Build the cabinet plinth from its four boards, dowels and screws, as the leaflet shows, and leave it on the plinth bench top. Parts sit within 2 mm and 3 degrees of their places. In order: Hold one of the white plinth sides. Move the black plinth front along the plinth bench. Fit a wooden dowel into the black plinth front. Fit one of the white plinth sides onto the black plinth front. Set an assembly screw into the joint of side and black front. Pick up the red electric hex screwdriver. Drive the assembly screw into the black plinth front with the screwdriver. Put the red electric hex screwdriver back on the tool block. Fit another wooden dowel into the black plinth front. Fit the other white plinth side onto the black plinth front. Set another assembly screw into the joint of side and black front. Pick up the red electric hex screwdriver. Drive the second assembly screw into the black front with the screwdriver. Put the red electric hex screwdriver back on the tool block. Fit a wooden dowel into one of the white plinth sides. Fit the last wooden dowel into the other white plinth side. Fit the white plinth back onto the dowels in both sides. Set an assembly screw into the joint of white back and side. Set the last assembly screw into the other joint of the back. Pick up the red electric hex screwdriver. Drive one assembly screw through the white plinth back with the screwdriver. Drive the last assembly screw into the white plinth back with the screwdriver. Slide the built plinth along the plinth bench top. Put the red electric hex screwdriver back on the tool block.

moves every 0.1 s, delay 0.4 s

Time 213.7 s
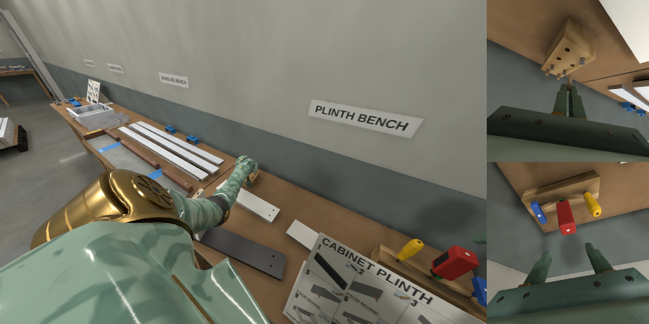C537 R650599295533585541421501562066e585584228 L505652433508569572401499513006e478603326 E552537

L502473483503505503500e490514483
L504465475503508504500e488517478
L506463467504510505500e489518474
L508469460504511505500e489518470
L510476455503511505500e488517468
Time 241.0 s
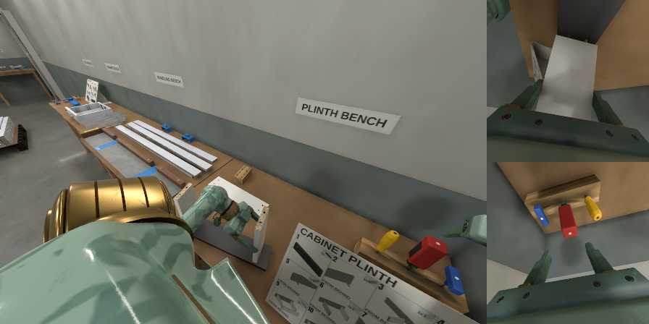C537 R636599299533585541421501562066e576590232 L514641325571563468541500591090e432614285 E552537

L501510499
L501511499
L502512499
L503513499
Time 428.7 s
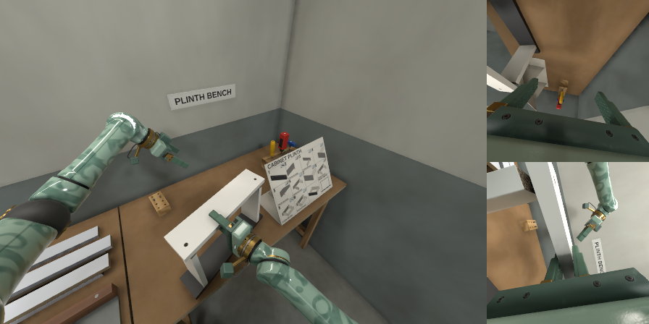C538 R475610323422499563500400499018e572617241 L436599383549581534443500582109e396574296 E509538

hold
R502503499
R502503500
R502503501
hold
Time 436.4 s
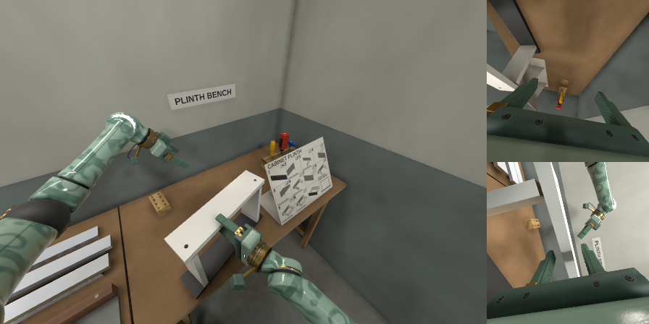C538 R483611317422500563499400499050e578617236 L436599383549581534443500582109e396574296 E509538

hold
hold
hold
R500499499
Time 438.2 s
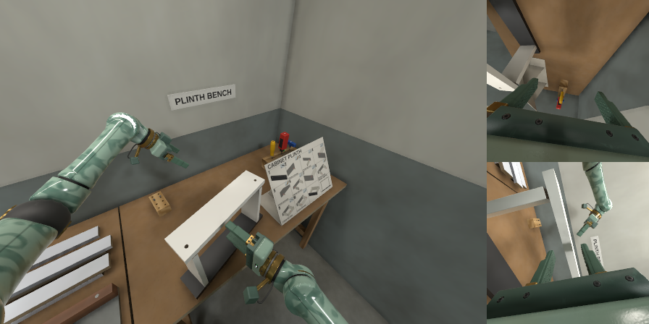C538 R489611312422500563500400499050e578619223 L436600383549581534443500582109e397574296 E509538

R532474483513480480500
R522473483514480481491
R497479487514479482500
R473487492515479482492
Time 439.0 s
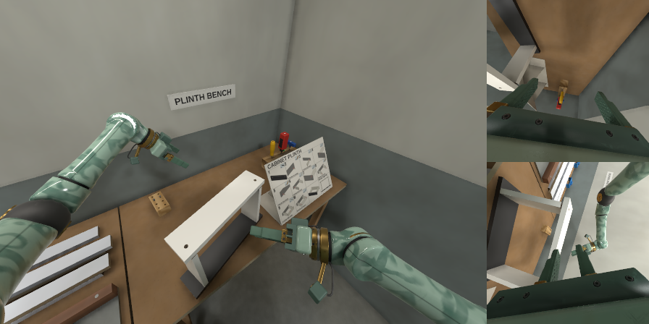C538 R503595302407528525463417459023e611594251 L436599383548581534443500582109e396574297 E509538

R463502500517480485500
R464502501517480485492
R465502501518480486500e455478533
R466503501518480486500e454478527
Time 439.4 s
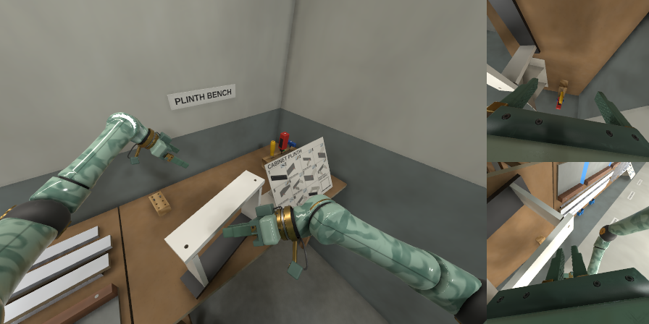C538 R486595302412547506463441428007e596587274 L436599383548581534443500582109e396574296 E509538

R467503501518480486500
R469502502518480487500
R472501502516482488500
R477501502513486490500
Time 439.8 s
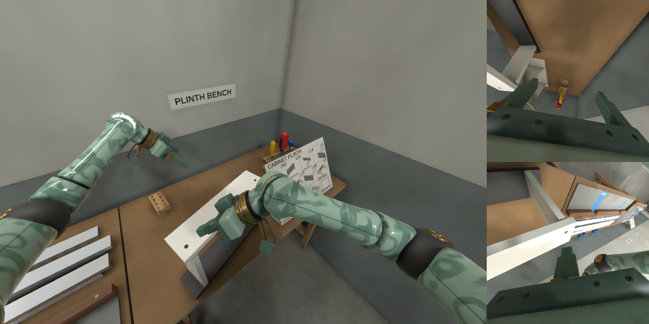C538 R472596302423563496476466409000e582580286 L436599383548581534443500582109e397574296 E509538

R488500501508493495500
R497499500503498499500
R501499500
hold
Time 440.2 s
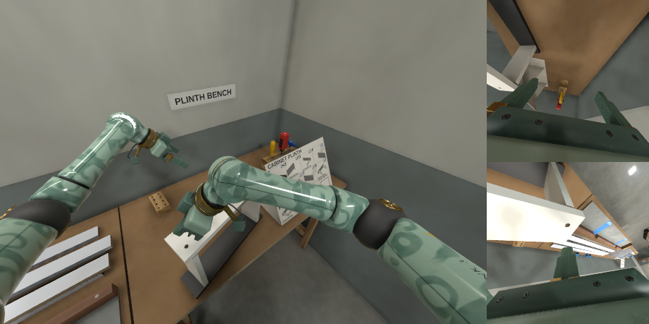C538 R459597304439579493502493400000e562569294 L436600383548581534443500582109e397574296 E509538

hold
hold
R500500500
hold
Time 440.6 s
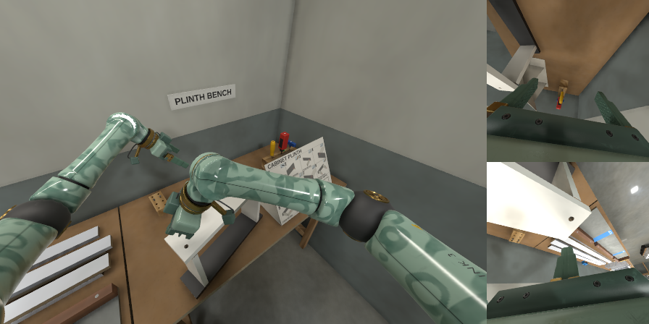C538 R455597304443582495509500400000e556566295 L436599383549581534443500582109e396574296 E509538

hold
hold
R500507500
R500513501500500499500
R500515502
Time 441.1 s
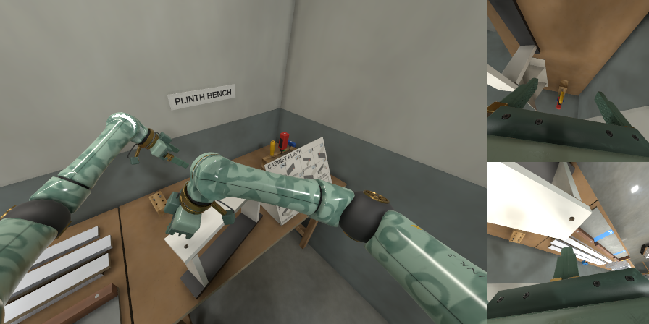C538 R455598304443582495509500400000e556566295 L436599383549581534443500582109e397574296 E509538

R500514501500500499500
R501509500
hold
hold
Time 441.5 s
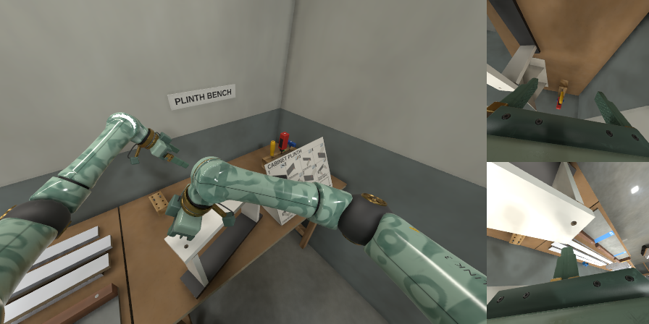C538 R455601305443582495509500400000e556568294 L436599383549581534443500582109e397574296 E509538

hold
R500502500
R500505500
R500506499
R500506499
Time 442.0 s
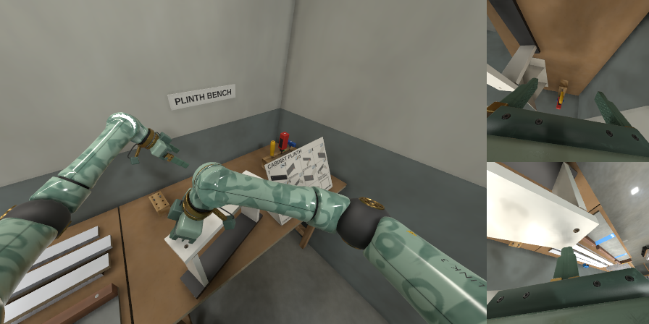C538 R455605305444583495509500400000e556570294 L436599383549581534443500582109e397574296 E509538

R500506499
R499506500
R499507500
R498509500
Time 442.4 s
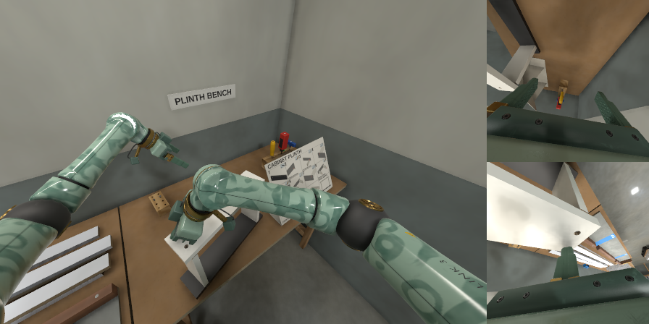C538 R455607305444583495509500400000e556571293 L436600383549581534443500582109e397574296 E509538

R498511500
R497512500
R497514500
R496516500
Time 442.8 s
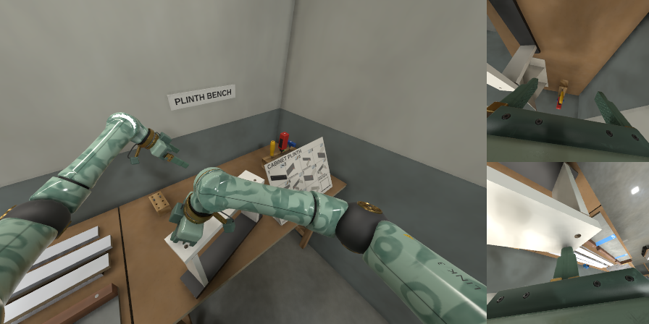C538 R455608305443582495509500400000e556572293 L436599383548581534443500582109e396574297 E509538

hold
R497517499
hold
hold
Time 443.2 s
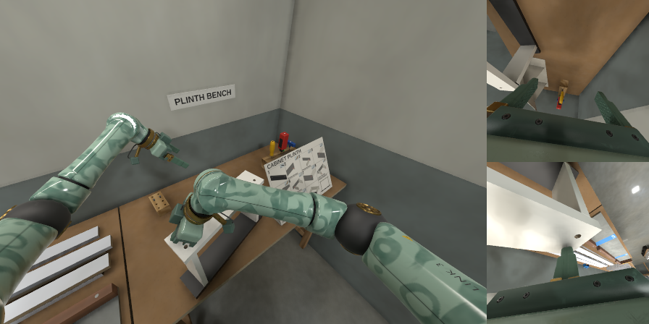C538 R454609305443582495509500400000e555573293 L436599383548581534443500582109e396575297 E509538

R496518500
R495519500
hold
R496520499
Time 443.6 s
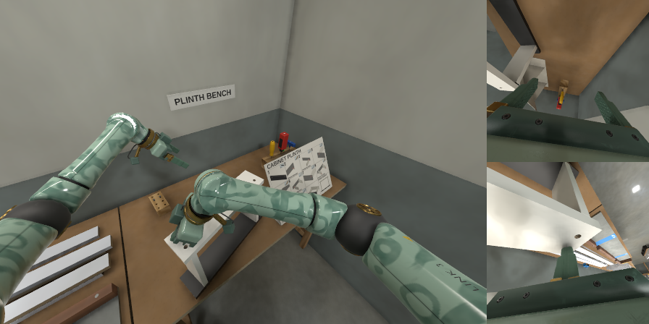C538 R454609306442581495509501400000e555573293 L436599383548581534443500582109e396575297 E509538

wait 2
R497510500
R498501500
R498491500
R500481499
R503476498
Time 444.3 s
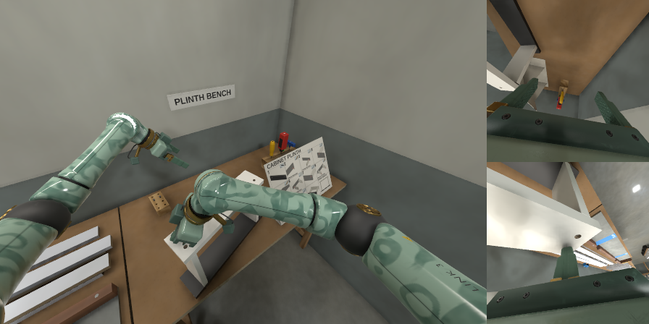C538 R454609306442581496509501400000e555573293 L436599383548581534443500582109e396575297 E509538

R503478499
R501487500
R500496500
hold
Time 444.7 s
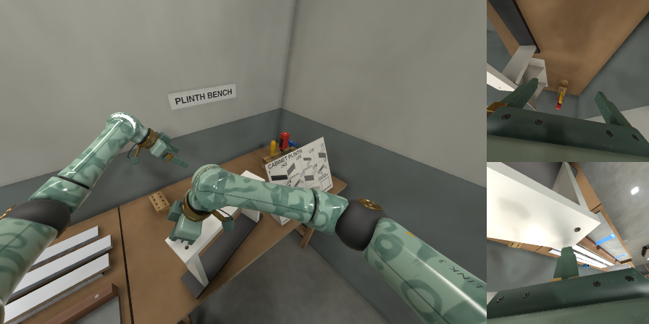C538 R455603305444583495508500400000e556568294 L436599383549581533443500582109e397574296 E509538

hold
hold
hold
R514492497 L515500496
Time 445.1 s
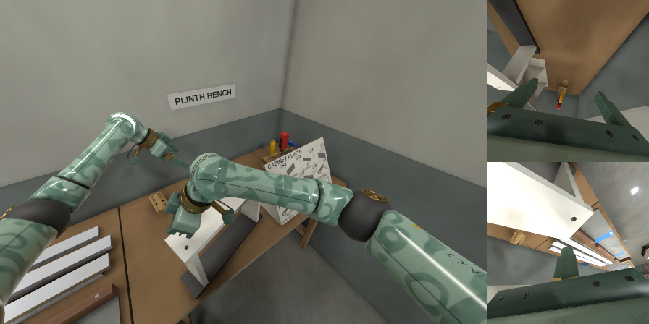C538 R455599305444583495508500400000e556566295 L436599383549581534443500582109e397574296 E509538

R528485493 L532499492500500500481
R542487491e539498499 L544498489e511510503
R550493489 L550498487500500500460
R553498488500500500500 L551498486500500500473
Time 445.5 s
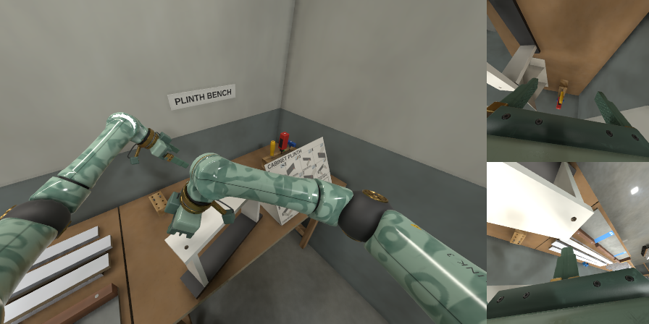C538 R456599305444583495509500400000e559565295 L437599383549581534443500582109e397575296 E509538

R553501489 L551498487500500500468
R551507488 L551498487
R548514489 L552498487499501500474
R538523492 L551499487
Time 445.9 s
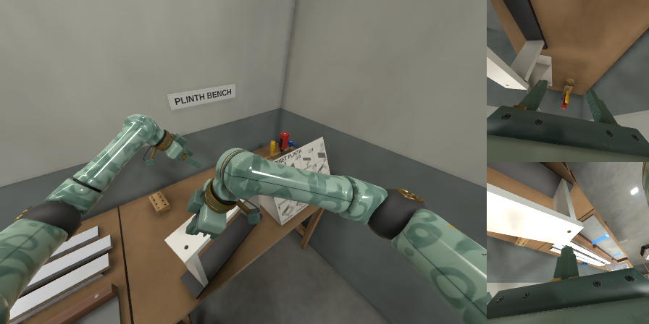C538 R472594302444582496508500400000e572565294 L453599379548581534443500582069e401578297 E509538

R525527495 L550499487500500501489
R512519497e510514487 L550499487e532504509
Re502507495 L549498487500500500500e534504508
L544498488
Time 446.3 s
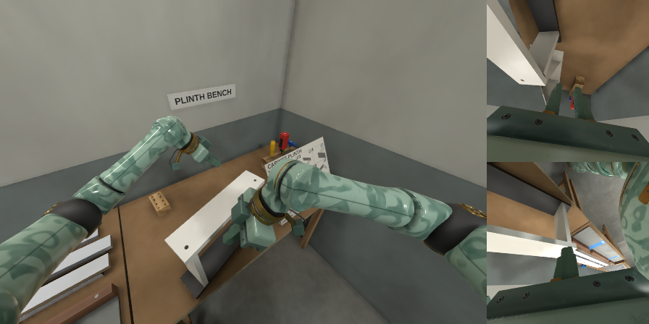C538 R495598297443582496508500400000e597569284 L478599373548581533443500582011e412580303 E509538

L536499490
L520499494
L506499498
R499500499
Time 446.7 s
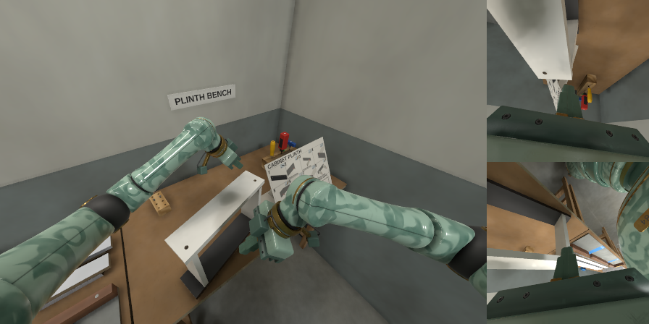C538 R500605296443582495508500400000e600573281 L498599369547582533443500582000e423581306 E509538

hold
hold
hold
L497507501
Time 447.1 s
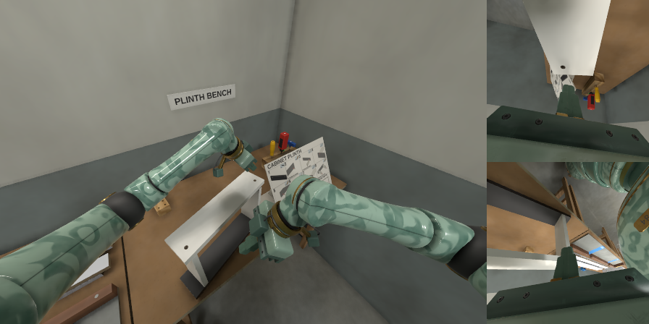C538 R500605296444582495508500400000e600573281 L508598366547582533443500582000e430581308 E509538

L494513503
L492515504500501501500
L493514504
L496509502
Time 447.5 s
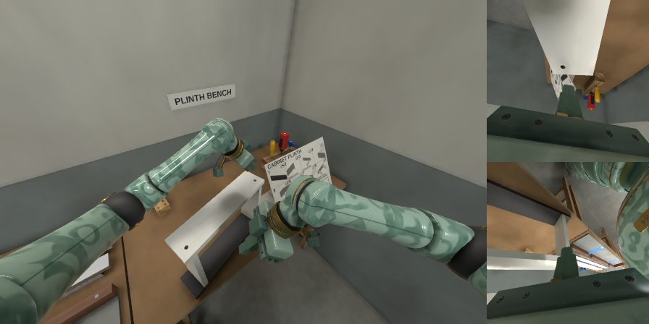C538 R500605295444582495508500400000e600573281 L508598366547582533443500582000e430581308 E509538

hold
hold
hold
L499502500
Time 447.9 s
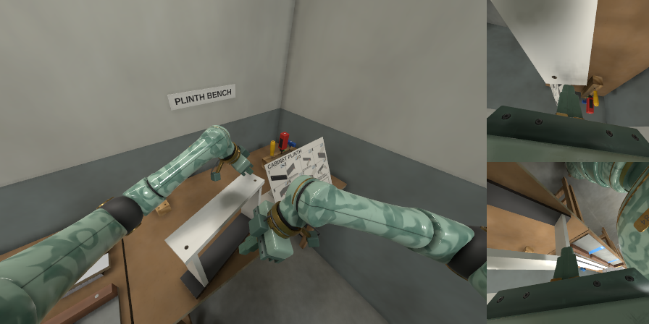C538 R500605295444582495508500400000e600573281 L505605368547582532444499583000e428583306 E509538

L500505500
L500506500
L500506499
L500506499
L501506500
L501506501
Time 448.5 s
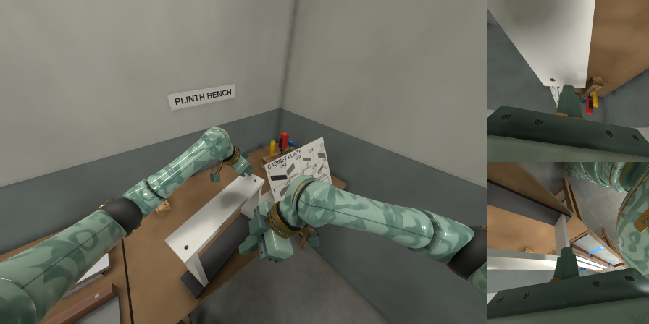C538 R500605295444582495508500400000e600573281 L505607368546582533443499582000e428584305 E509538

L502508501
L502510501
L503512502
L503514502
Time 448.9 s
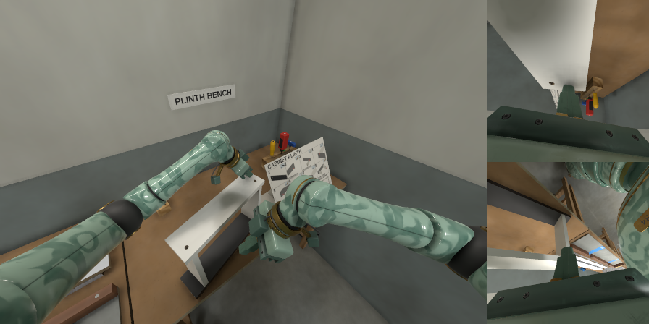C538 R500605296444583495508500400000e600573281 L505609368547582533443499582000e428585305 E509538

L503515502
L503516502
R501500503500500500500
hold
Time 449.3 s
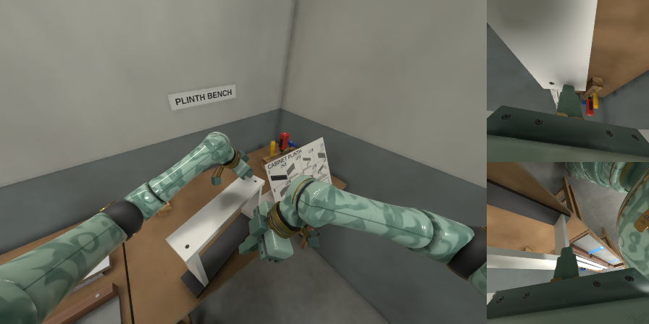C538 R500605296444583495508500400000e600573281 L505609369547582533443499582000e429586305 E509538

R501500502
hold
L504518503
L505520503
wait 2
L504510503
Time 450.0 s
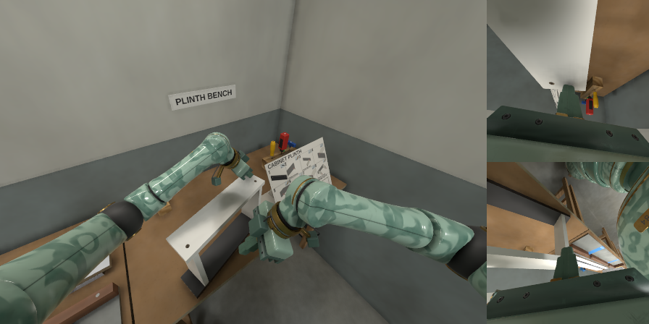C538 R500605296444583496508500400000e600573282 L505609369547581534443499582000e429586305 E509538

L503501502
L502491502
L501481500
L498475497
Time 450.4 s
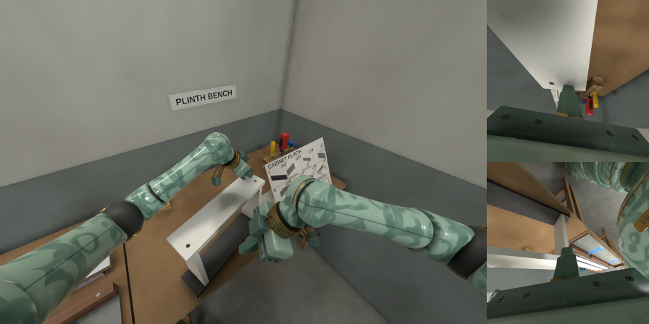C538 R500605296444583496508500400000e600573282 L505609370547581534443499582000e429586306 E509538

L497477497
L499487499
L500496501500499500500
hold
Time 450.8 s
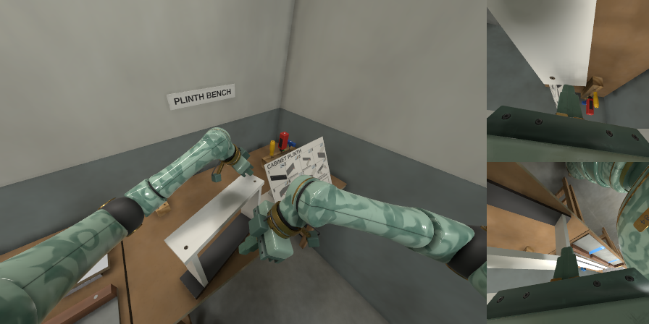C538 R500604295444583495508500400000e600573281 L505604369547582533443499582000e428582306 E509538

hold
L500499499
hold
L493497501
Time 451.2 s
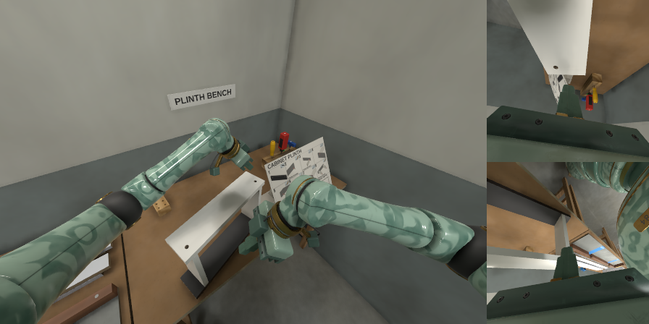C538 R500605295444583495508500400000e600573281 L505599369546582533443499582000e428580307 E509538

L479493503
L464490505
L453491507e471497493
L449494508e470498491
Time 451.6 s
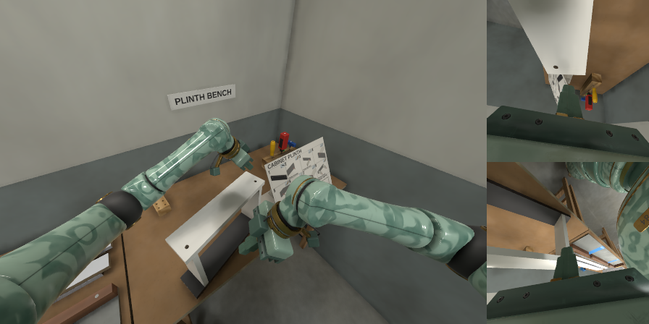C538 R500605295444583495508500400000e600573281 L505599369546582533443499582000e428580308 E509538

L449496508
L449498508500500501510
L449499508500500501507
L449499508
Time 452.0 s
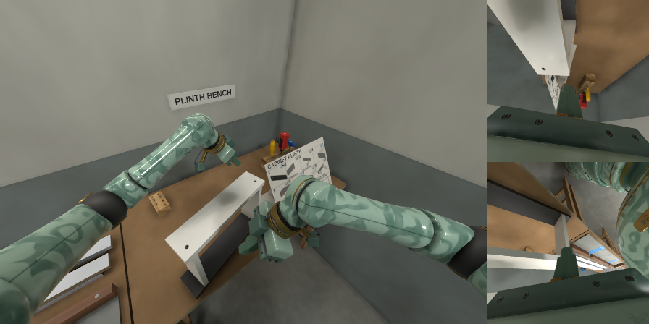C538 R500605295444583495508500400000e600573281 L491596371546582533443499582000e419579306 E509538

L448500508500499500504
L448501509501495500506
L448501510502489499500
L448503510503484498500e480503481
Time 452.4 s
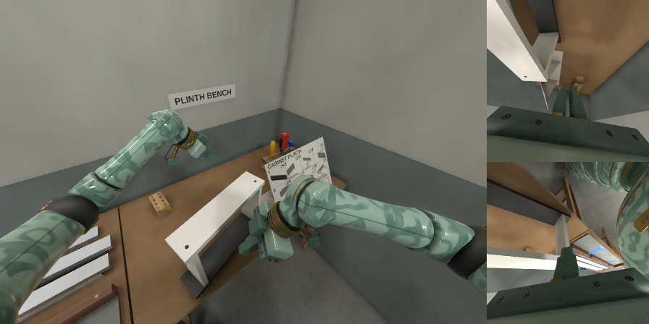C538 R500604295444583495508500400000e600573281 L468594374546582533443499582004e406577301 E509538

L448507511504482498500
L449512511503482498505
L450518510503482498500
L454524509503482499500
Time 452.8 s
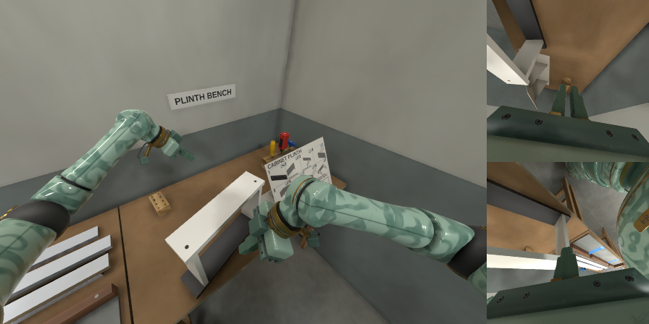C538 R500604295444583495508500400000e600573281 L445594378544581538437499577010e395575295 E509538

L458531508504482499500
L465538507504482498504
L471543506503482498500
L477546505503482498500
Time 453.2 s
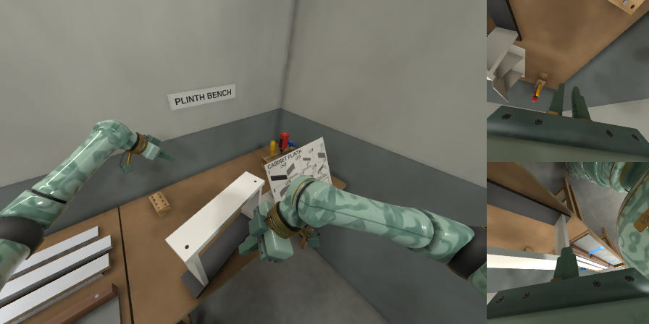C538 R500605295444583495508500400000e600573281 L420601383533577554416497555015e387578284 E509538

L482548504504482498500
L485550503504482498500
L486550503503482498500
L488547503503483498500
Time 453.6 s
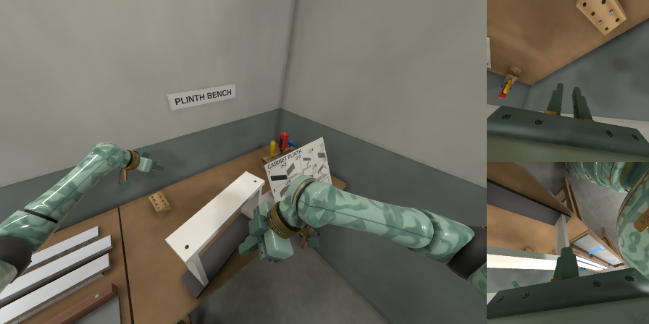C538 R500605295444583495508500400000e600573281 L405618386519574565405497530019e387585278 E509538

L491541502503485499500
L494529501502489499500
L498513500
L501502500
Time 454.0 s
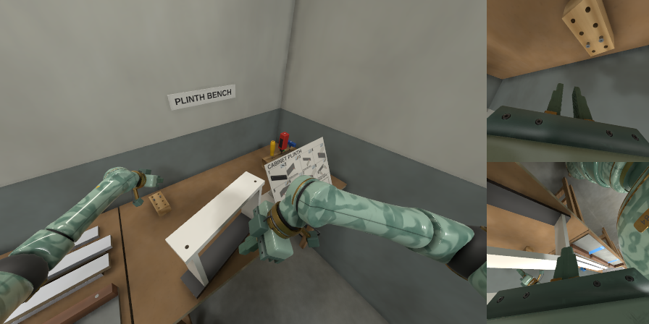C538 R500605295444583495508500400000e600573281 L398640387502570571400499504019e395595276 E509538

hold
hold
hold
E502500
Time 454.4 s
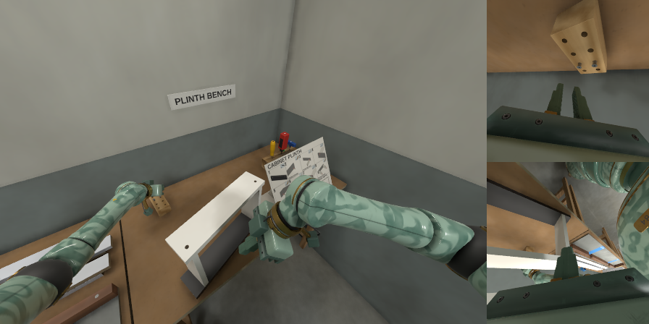C538 R500605295444583495508500400000e600573281 L395650387494568573400500492019e399598276 E509538

E518501
E548502
E581503
E605504
E610504
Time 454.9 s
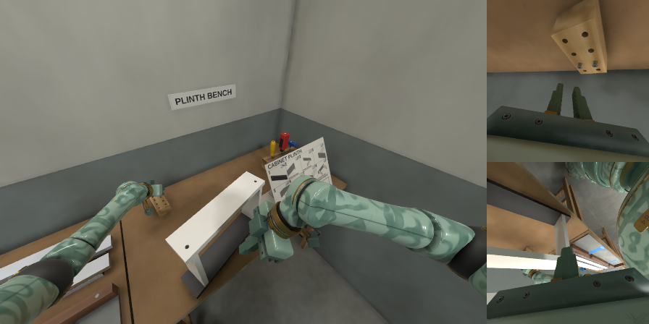C538 R501605295444583496507500400000e601573279 L398650389495568573400500494019e400598278 E510538

E596503
E564502
hold
hold
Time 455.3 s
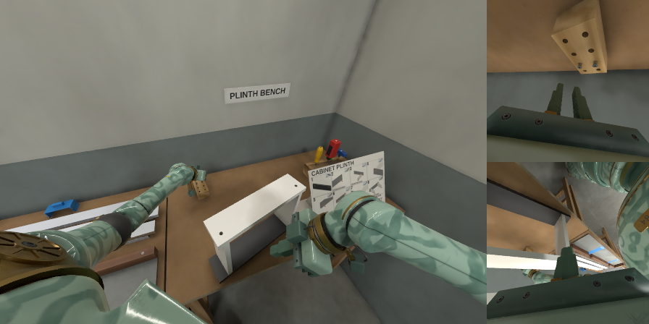C539 R523604292446583515474500403000e611573244 L456649414519568570403500526019e422598308 E529538

hold
hold
hold
hold
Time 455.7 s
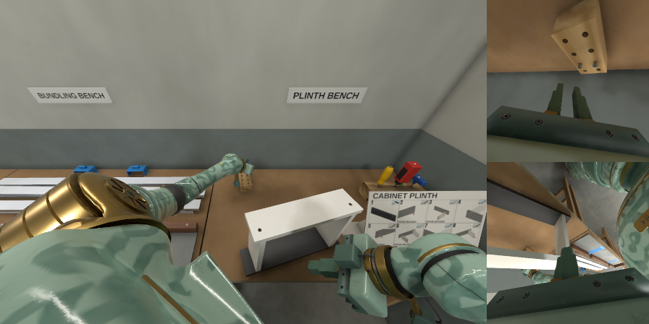C539 R539604283452583529448500415000e611572213 L509649419538568562415500552019e447598327 E545539

L497509503500500501500
L494518506500500502500
L494519506
L496516504500500501500
L497513502
L499509500
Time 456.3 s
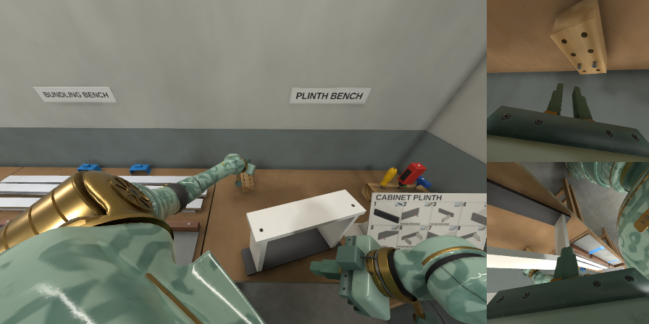C539 R539604283452583530448500415000e611572212 L509652420538569562415499552019e449598328 E546539

L500507499
L500506500
L500504500
hold
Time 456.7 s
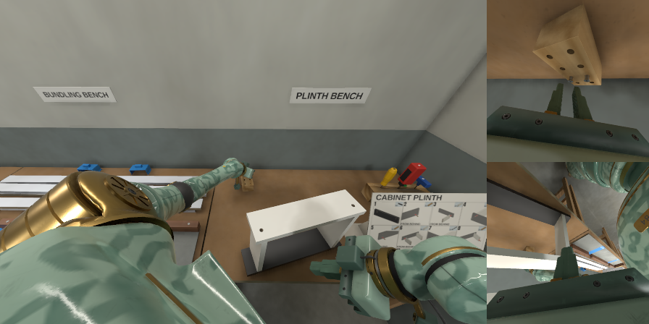C539 R539604283452583530448500415000e611572212 L507658421537569562415498552019e452597328 E546539

hold
hold
L498499500
L498498499
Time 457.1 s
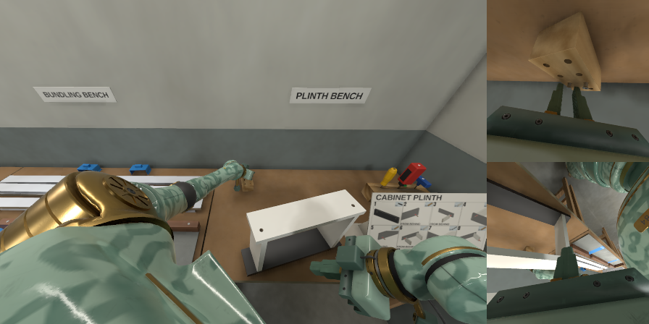C539 R539604283452583530448500415000e611572212 L507661421537569562415498552019e453598328 E546539

hold
hold
L499500500
hold
L500500500500500500481
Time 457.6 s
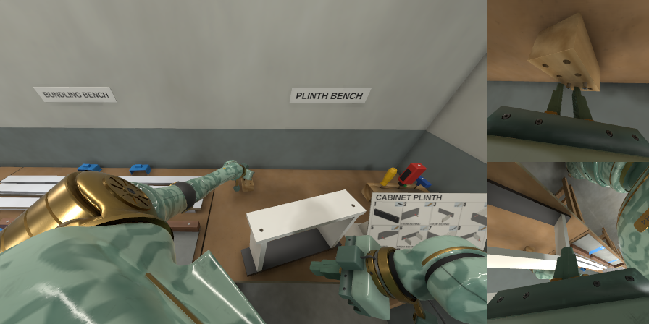C539 R539604283452583530448500415000e611572212 L506661421537569562415498552019e452598328 E546539

hold
hold
hold
L500498499
